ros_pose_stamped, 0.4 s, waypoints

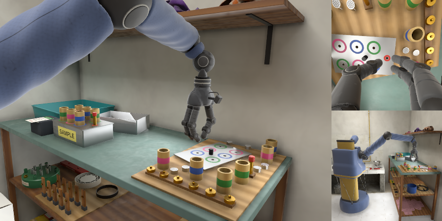R 143 -1053 120, 0 1 -100, -11 99 1, 22, tips 0 -23 177, 15 22 178, -15 22 178. Base. Camera -522 -526 372, 85 -49 -19, -50 -87 2
pose: {position: {x: 0.1425, y: -1.0531, z: 0.1203}, orientation: {x: -0.054, y: 0.999, z: 0.004, w: 0.000}}
gripper: {position: 0.0218}
thumb: {thumb_x: 0.0000, thumb_y: -0.0227, thumb_z: 0.1766}
index: {index_x: 0.0152, index_y: 0.0216, index_z: 0.1778}
middle: {middle_x: -0.0152, middle_y: 0.0216, middle_z: 0.1778}
base: {forward: 0.0000, left: 0.0000, turn_left: 0.000}

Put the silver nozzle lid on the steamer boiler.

pose: {position: {x: 0.1717, y: -1.1440, z: 0.1005}, orientation: {x: -0.054, y: 0.999, z: -0.002, w: -0.001}}
gripper: {position: 0.0222}
thumb: {thumb_x: 0.0000, thumb_y: -0.0230, thumb_z: 0.1767}
index: {index_x: 0.0152, index_y: 0.0219, index_z: 0.1779}
middle: {middle_x: -0.0152, middle_y: 0.0219, middle_z: 0.1779}
base: {forward: -0.0001, left: 0.0001, turn_left: 0.000}
